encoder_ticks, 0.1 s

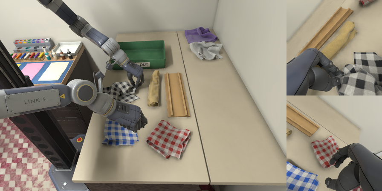R joints 65 75 -114 96 45 -38 53, 512 -251 127, -1 10 -99, 100 6 -1, 32, tips 15 23 125, 24 70 126, 6 70 125, -10 41 66, -22 40 59. L joints 45 32 -93 84 10 -53 39, 496 83 23, -1 1 -100, -97 23 1, 1, tips 14 -35 126, 24 -49 125, 5 -52 126, -10 -43 56, -22 -42 51. Torso joints 807. Base. Camera 602 -631 641, -8 71 -70, 100 4 -7
2784,2906,755,3143,2565,1617,2652,32,15,23,125,24,70,126,6,70,125,-10,41,66,-22,40,59,2564,2416,991,3004,2164,1443,2492,1,14,-35,126,24,-49,125,5,-52,126,-10,-43,56,-22,-42,51,807,0,0,2048

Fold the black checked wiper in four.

2784,2906,755,3143,2564,1617,2652,32,15,22,124,24,70,126,6,71,126,-10,41,66,-21,40,59,2564,2420,994,3012,2169,1434,2490,0,17,-60,117,22,-42,122,5,-42,121,-11,-43,55,-21,-42,51,807,0,0,2048
